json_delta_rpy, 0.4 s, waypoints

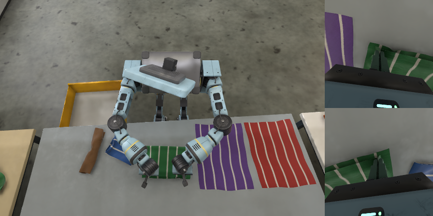R 648 -131 827, 4 -16 -99, -2 -99 16, 2. L 645 93 829, 14 16 -98, -1 -99 -16, 2. Base. Camera 776 23 2000, -45 -7 -89, -4 100 -5

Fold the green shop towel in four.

{"right": {"position": {"x": 9.2, "y": -3.0, "z": -9.1}, "rotation": {"roll": 1.7, "pitch": -0.3, "yaw": -0.3}, "grip": 0.00}, "left": {"position": {"x": 9.1, "y": 3.9, "z": -8.5}, "rotation": {"roll": -2.0, "pitch": -0.1, "yaw": 0.2}, "grip": 0.00}, "base": {"forward": 0.0, "left": -0.1, "turn_left": 0.0}}
